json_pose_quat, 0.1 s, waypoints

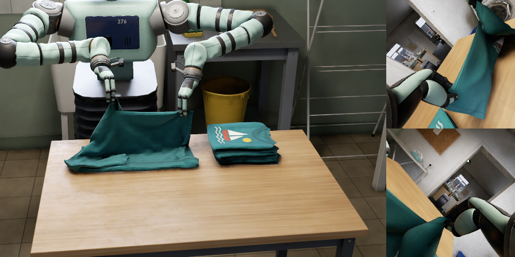R 441 -10 202, 46 8 -89, 87 15 46, 0, tips 13 38 102, 18 47 104, 3 46 103. L 422 224 136, 8 -3 -100, -93 35 -8, 0, tips 13 -36 103, 18 -47 105, 3 -45 104. Base. Camera 2079 33 941, -88 12 -46, 12 99 2
{"right": {"position": [0.441, -0.010, 0.202], "rotation": [0.154, 0.625, 0.743, 0.183], "gripper": 0.000, "thumb": [0.013, 0.038, 0.102], "index": [0.018, 0.047, 0.104], "middle": [0.003, 0.046, 0.103]}, "left": {"position": [0.422, 0.224, 0.136], "rotation": [0.025, -0.571, 0.820, -0.033], "gripper": 0.000, "thumb": [0.013, -0.036, 0.103], "index": [0.018, -0.047, 0.105], "middle": [0.003, -0.045, 0.104]}, "base": [0.000, 0.000, 0.000]}

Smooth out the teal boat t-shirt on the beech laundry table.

{"right": {"position": [0.460, -0.013, 0.182], "rotation": [0.114, 0.637, 0.750, 0.136], "thumb": [0.014, 0.045, 0.099], "index": [0.017, 0.040, 0.101], "middle": [0.003, 0.045, 0.103]}, "left": {"position": [0.437, 0.222, 0.121], "rotation": [0.022, -0.573, 0.819, -0.029], "thumb": [0.014, -0.046, 0.099], "index": [0.017, -0.038, 0.101], "middle": [0.003, -0.043, 0.103]}, "base": [0.000, -0.001, 0.000]}
